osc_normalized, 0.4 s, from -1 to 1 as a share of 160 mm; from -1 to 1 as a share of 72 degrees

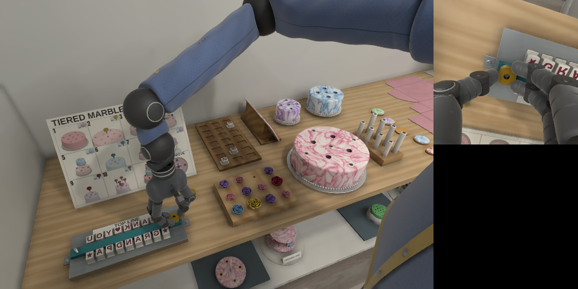R 637 -37 907, -1 0 -100, 40 91 0, 17, tips 0 -22 176, 15 17 177, -15 18 177. Camera 244 271 1563, 46 -62 -64, -82 -57 -3

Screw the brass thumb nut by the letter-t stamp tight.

[-0.001, 0.001, 0.000, 0.001, -0.002, 0.024, 0.76, 0.000, -0.075, 0.028, 0.000, 0.050, 0.019, 0.000, 0.047, 0.013]
